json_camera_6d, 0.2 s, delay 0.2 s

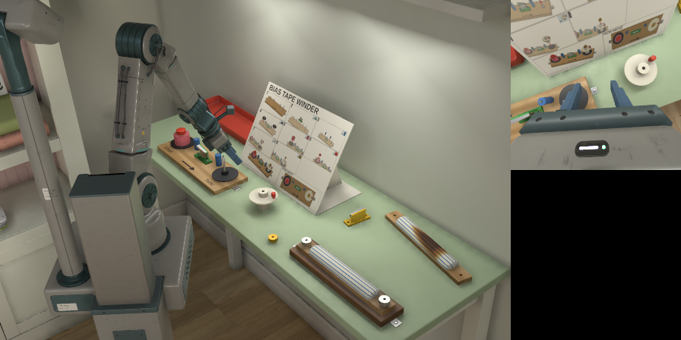R -66 -45 1999, 55 61 57, 32 48 -82, 55. Base. Camera 1141, -6 -85 -53
{"arm": {"position": [-0.066, -0.045, 1.999], "rotation": [0.772, -0.631, -0.069, 0.320, 0.481, -0.817], "gripper": 0.055}, "base": [0.000, 0.000, 0.000]}

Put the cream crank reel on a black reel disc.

{"arm": {"position": [-0.009, 0.011, 1.943], "rotation": [0.809, -0.557, -0.188, 0.151, 0.507, -0.849], "gripper": 0.055}, "base": [0.000, 0.000, 0.000]}
